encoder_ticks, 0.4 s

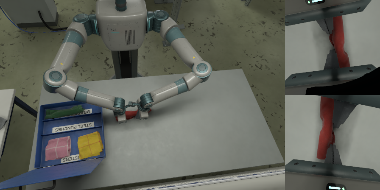R joints 97 19 -117 100 93 -61 -16, 579 -45 894, -1 7 -100, 100 7 0, 1. L joints 89 28 -106 104 87 -63 -10, 573 49 902, 1 -21 -98, -100 -5 0, 0. Torso joints 751. Base. Camera 980 -5 2045, -45 8 -89, 11 99 4
3148,2268,715,3184,3108,1358,1864,1,3063,2363,842,3235,3039,1336,1930,0,751,0,0,2048

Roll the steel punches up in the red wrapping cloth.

3145,2268,713,3184,3107,1360,1864,0,3063,2367,840,3263,3026,1335,1956,0,751,0,0,2048
